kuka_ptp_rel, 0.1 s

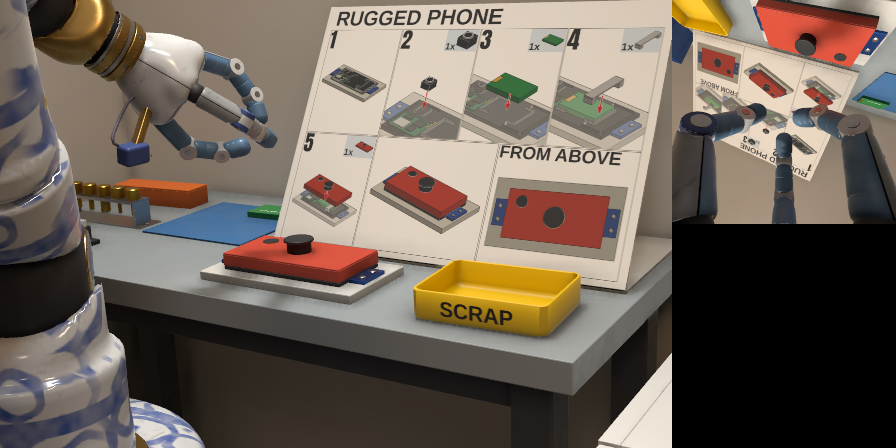R joints -29 -29 -3 146 -65 57 15, 372 -59 161, 61 -52 -59, 67 74 4, 28, tips 0 -28 144, 16 9 143, -16 9 143. Torso joints 405. Camera -543 -471 329, 91 33 -26, 32 -94 -6

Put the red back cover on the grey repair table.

PTP_REL {A1 0.94, A2 -1.20, A3 -2.32, A4 -0.51, A5 2.78, A6 -2.89, A7 3.85}
GRIP(34.1)
SET_thumb({thumb_x 0.0, thumb_y -9.4, thumb_z 2.7})
SET_index({index_x 13.5, index_y 7.6, index_z 4.6})
SET_middle({middle_x -14.2, middle_y 7.6, middle_z 4.6})
